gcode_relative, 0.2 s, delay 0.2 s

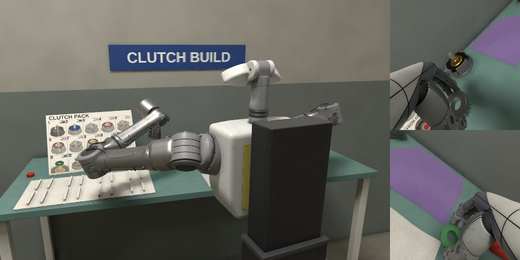R 579 -265 30, 1 0 -100, 98 -17 1, 43, tips 13 18 134, 26 77 135, 7 78 135, -11 47 60. L 644 196 123, 3 0 -100, -93 37 -3, 48, tips 13 -18 134, 26 -82 135, 7 -83 135, -11 -47 60. Base. Camera -757 542 564, 90 -36 -25, -37 -93 0

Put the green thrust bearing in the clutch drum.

T1 G91 G1 X7.7 Y10.0 Z5.3 A0.0 B0.0 C0.0 S28.9
T2 G91 G1 X0.0 Y0.0 Z0.0 A0.0 B0.0 C0.0 S33.5
